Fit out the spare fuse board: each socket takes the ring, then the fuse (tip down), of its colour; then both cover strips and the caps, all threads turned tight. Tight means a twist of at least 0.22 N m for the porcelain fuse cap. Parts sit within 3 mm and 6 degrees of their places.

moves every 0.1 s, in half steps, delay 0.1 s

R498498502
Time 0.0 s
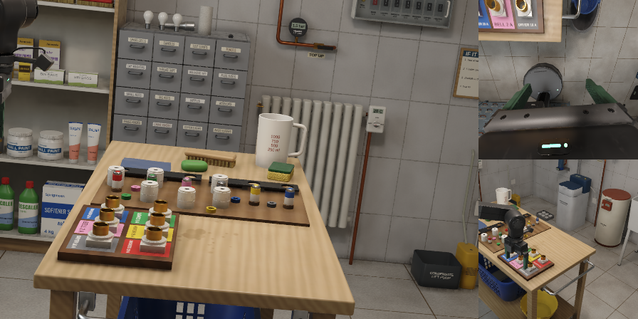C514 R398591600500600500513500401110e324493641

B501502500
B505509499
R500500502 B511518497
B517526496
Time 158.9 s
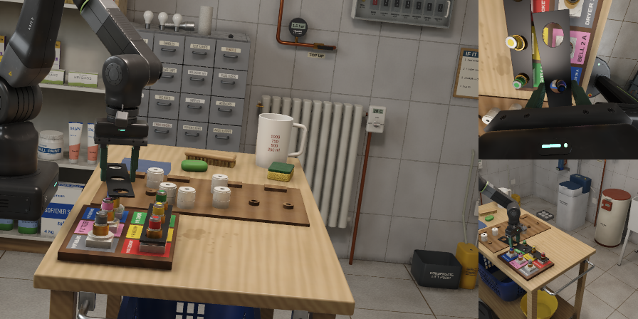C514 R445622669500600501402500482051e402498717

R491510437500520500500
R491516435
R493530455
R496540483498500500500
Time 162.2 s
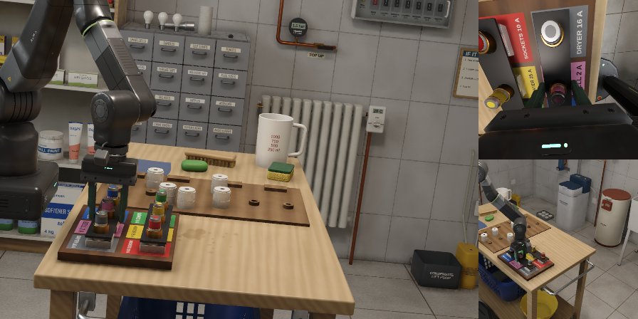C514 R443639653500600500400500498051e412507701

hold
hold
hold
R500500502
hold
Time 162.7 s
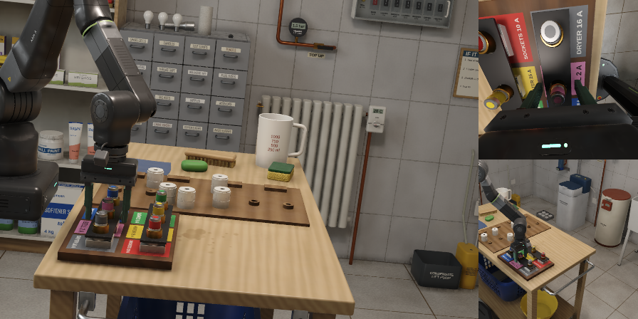C514 R443639653500600500400500498064e412507701

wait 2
R498484502500498500494
R498466502500492500500
R502438504500474500500
R507422513500452500500
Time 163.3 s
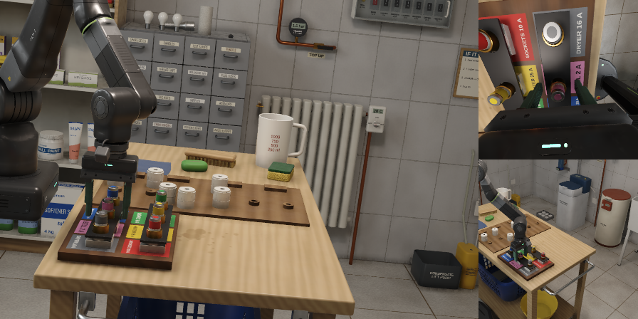C514 R443636653500600500400500496064e411506702

R522434539500440500500
R539460567500434500500
R551482586500434500500
R556494593500438500500
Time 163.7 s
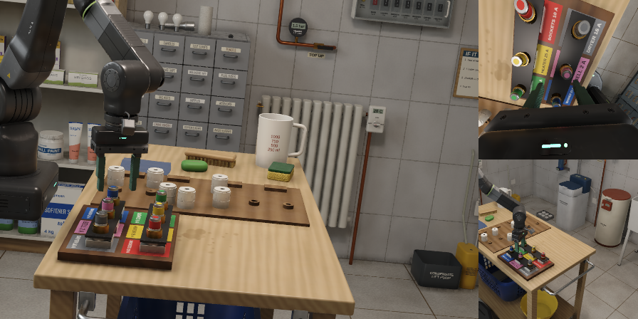C514 R448623660500600500410500456058e405500712

R558498593500440500500
R556500595500440500500
R556500595500438500500
R556498595502438498500
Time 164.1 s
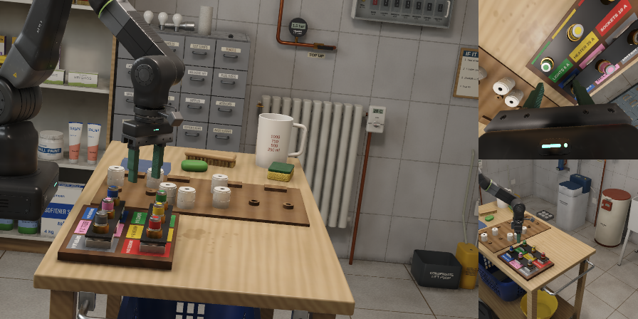C514 R460622680500600499439499421058e408499721

R556498593502438498500
R556500593500440500500
R557504591500438500500
R551510584502438500500
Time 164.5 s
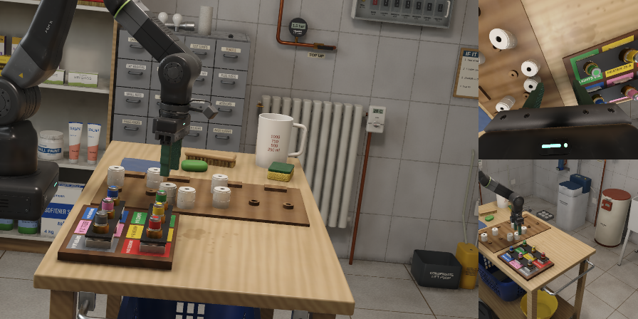C514 R473622700500600499481499402058e413500730

R536528560502444500500
R520542534500454498500
R506540515500468498500
R500526504502480500500
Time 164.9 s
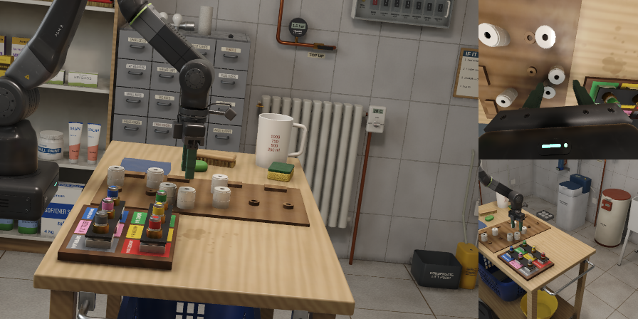C514 R481628713500600499522500402058e420503735

R498512500
hold
hold
hold
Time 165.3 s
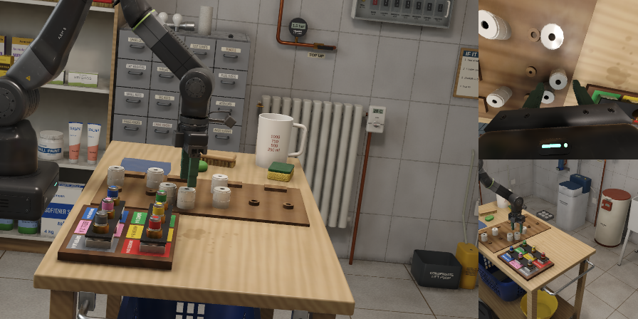C514 R482632713499600500531500405058e423505735

hold
hold
R496500500
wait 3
R498510500
R496524500
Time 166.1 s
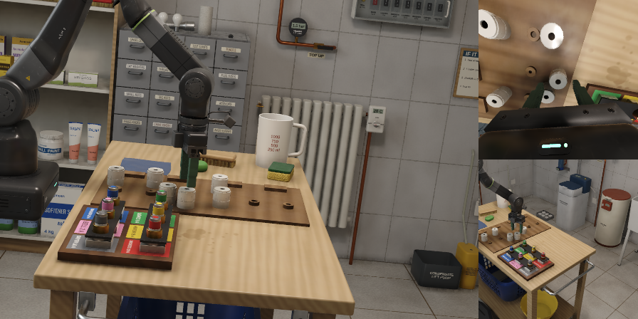C514 R481632713499600500530500405058e423505735

R496532500
R496532500
R498526500
R496518502
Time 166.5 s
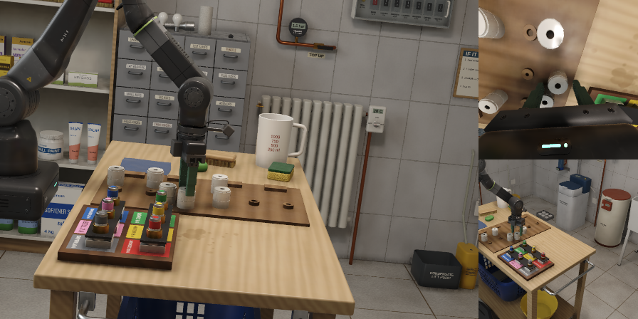C514 R481638713500600500530500405058e427507734

hold
R498500500
hold
R498498500498500498474
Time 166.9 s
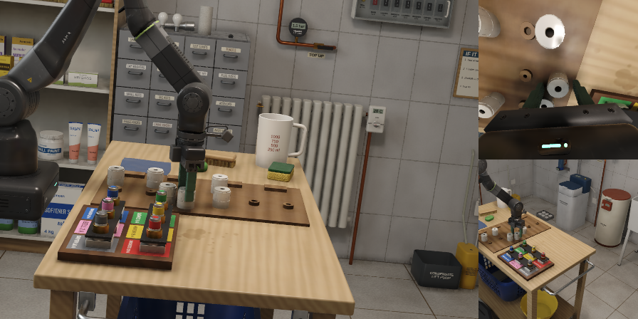C514 R481641713500600500530500405058e428509734

R498498502
R498498502500500500500
hold
hold
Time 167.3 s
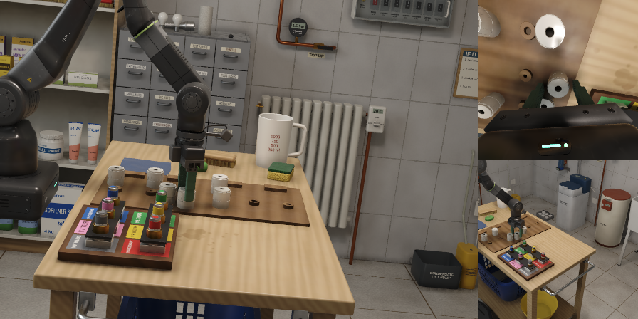C514 R481640713500600500530500405051e428508734

hold
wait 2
R498488500500492500500
R498476500500482500500
R498458498500464500500
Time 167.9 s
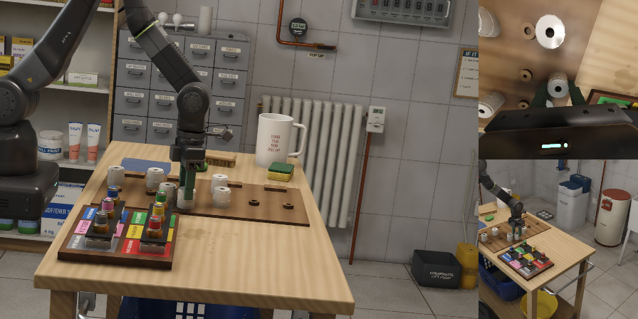C514 R481640713500600500532500405040e428508734

R496444496500446500500
R495438489500436500500
R494440485500432500500
R492446479500430500500
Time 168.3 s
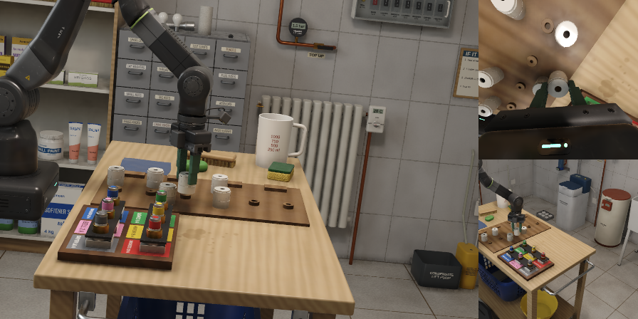C514 R481629712500600500564500423040e421504734

R489452473500428500500
R486458464500428500500
R483464454500428500500
R480474444500430500500
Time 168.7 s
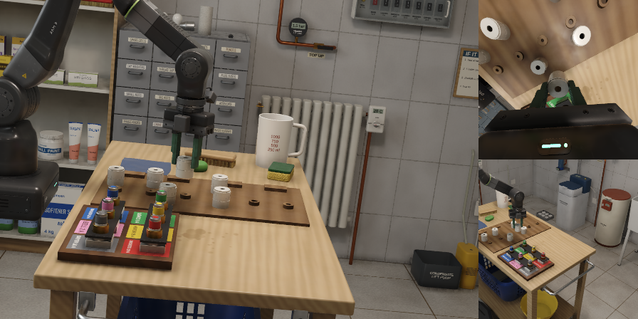C514 R479619706500600500594500465040e414500733

R479482437500430500500
R477492435498428500500
R477498435498428500500
R478502439500428500500
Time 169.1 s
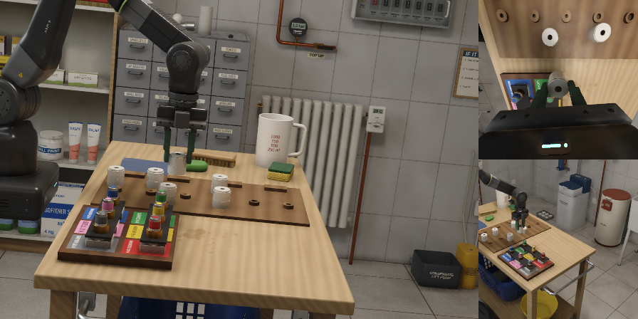C514 R475615693500600500599500517040e411499728

R480504444500430500500
R482510446498436500500
R481516450498446500500
R487532468500464500500
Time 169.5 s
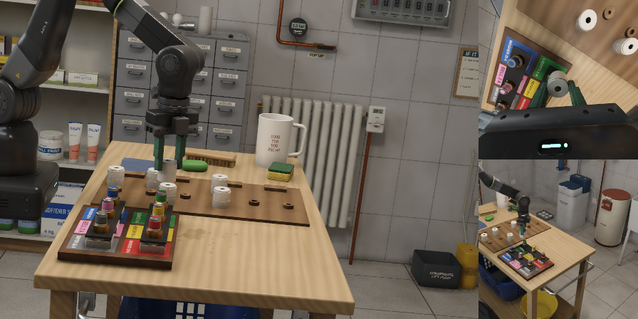C514 R471617680500600500578500563040e411500722

R493542487500480500500
R498538498
R498526502
R498512502
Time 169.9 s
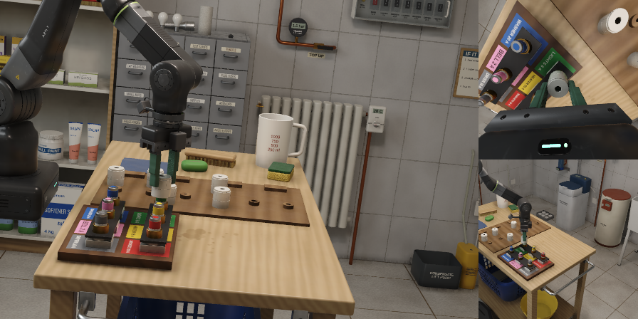C514 R469624676500600500565500576040e415503718

hold
hold
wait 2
R500502502
R502506500
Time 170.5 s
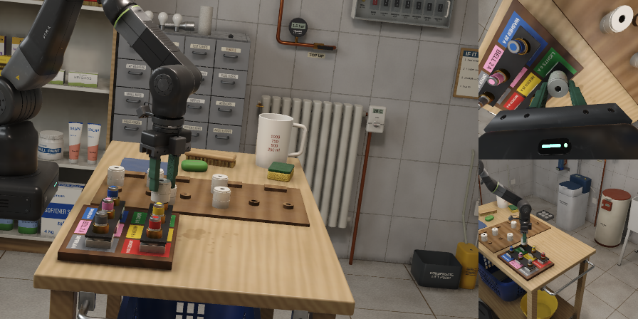C514 R469626676500600500566500575040e416504718

R502508500
R500506500
R498506502
R498504502
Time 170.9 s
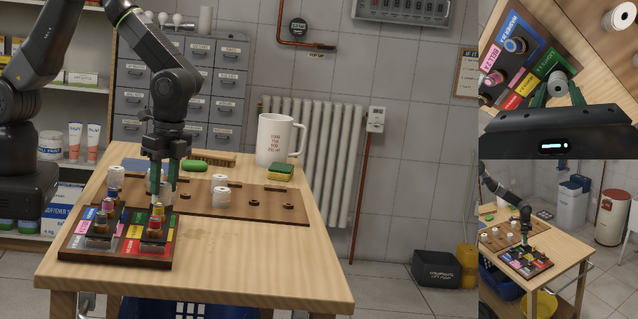C514 R470628676500600500566500576040e418505717

R498504502
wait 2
R498504502500530498500
R498504502500564498500
R498504502500588498500
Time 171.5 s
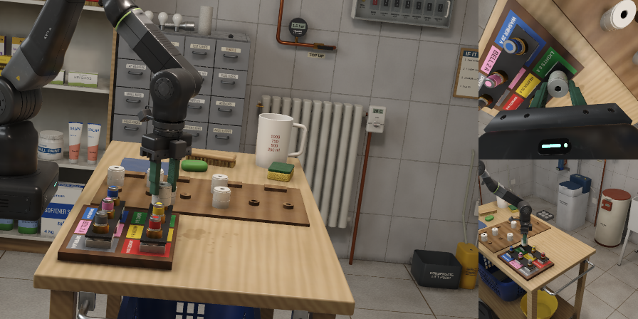C514 R470628675500600500571500570040e418505717

R498504504500600498500
R500504504500606498500
R500504504500608498500
R502504504500610498500
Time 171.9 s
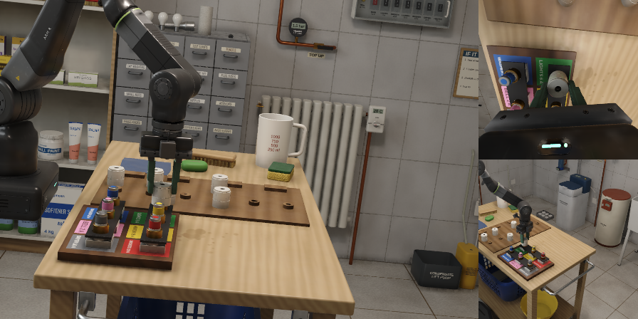C514 R469628675500600500600500508040e418505717

R502504504500610500500
R504504504500610500500
R504504502500608498500
R504504502500608500500
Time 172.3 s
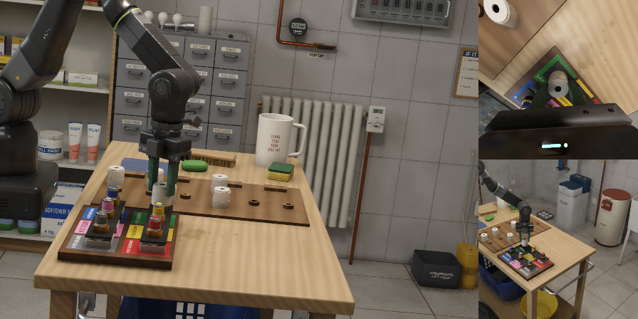C514 R469628675500600500576500435040e418505717

R506504503500608500500
R506504501500610498500
R506504501500610498500
R506504501498608498500
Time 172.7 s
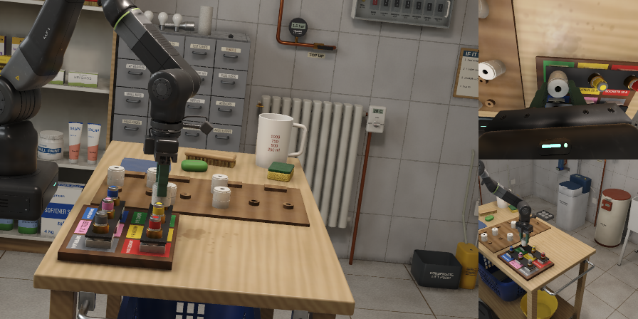C514 R469628676500600500507500400040e418505717

R506504499498608500500
R506504499500610500500
R506504497498610500500
R504504496498608500500
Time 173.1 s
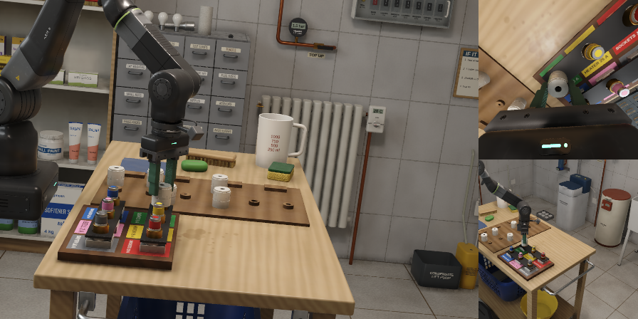C514 R469628676500600501434500425040e418505717

R504504496498608500500
R505504494498608500500
R503504494498608500500
R503504494498610500500
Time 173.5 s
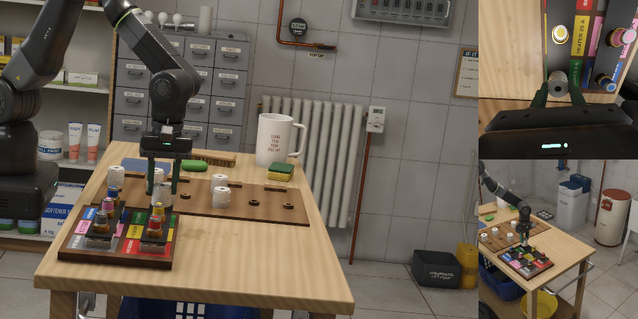C514 R469629677500600501400500494040e418505717

R501504494498610500500
R501504494498608500500
R498504496498608500500
R498504496500608500500
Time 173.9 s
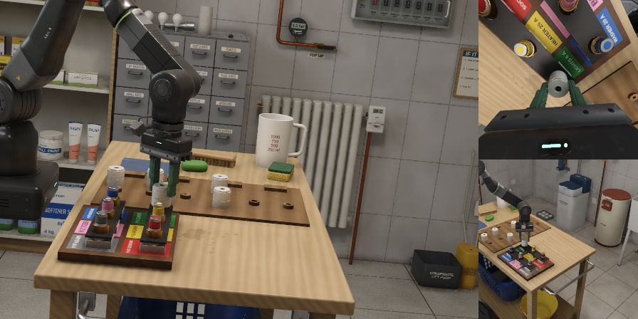C514 R470629676500600501426500567040e418505717

R498504496500608502500
R496504498500596502500
R496504498500578500500
R496504498500546500500
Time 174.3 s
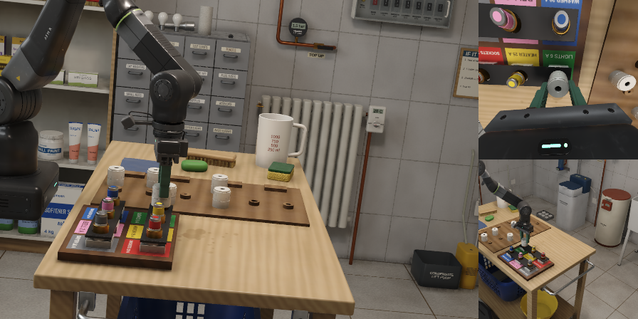C514 R470629676500600500492500600040e418505717

R496504500500518500500
hold
hold
R498498500
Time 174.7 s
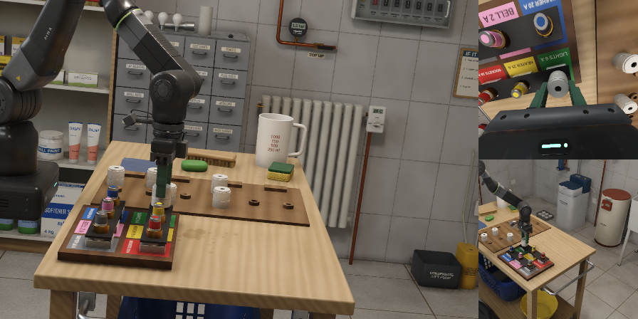C514 R470629676500600500512500599040e418505717

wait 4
R498498502
hold
hold
R498498502500500500510
R496502500500502500500
R496504500500500500500
R496504500500474500500
R498502500500444500500
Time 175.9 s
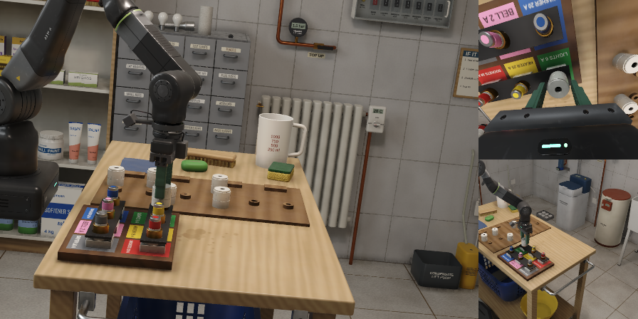C514 R470629676500600500510500599050e418505717

R498498502500418500500
R498498502500404500500
R498498502500398500500
R498498502500396500500
